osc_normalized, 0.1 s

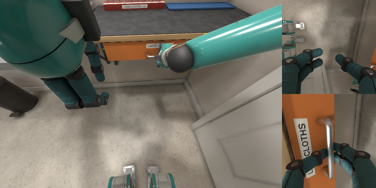R 584 -127 751, 85 -1 -53, -53 -1 -85, 2, tips 0 -9 143, 12 10 146, -12 10 146. L 303 70 884, 20 0 -98, 98 1 20, 24, tips 0 21 145, 12 -20 146, -12 -20 146. Base. Head -4 56. Camera 179 -5 1029, 56 -4 -83, -7 -100 0

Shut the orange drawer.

[0.000, 0.000, 0.000, 0.000, 0.000, 0.000, 1.00, 0.000, -0.009, 0.008, 0.000, -0.009, -0.001, 0.000, 0.000, 0.000, 0.000, 0.000, 0.000, 0.000, 0.000, 0.000, 0.62, 0.000, 0.000, 0.000, 0.000, 0.000, 0.000, 0.000, 0.000, 0.000, 0.000, 0.000, 0.000, 0.000, 0.000]
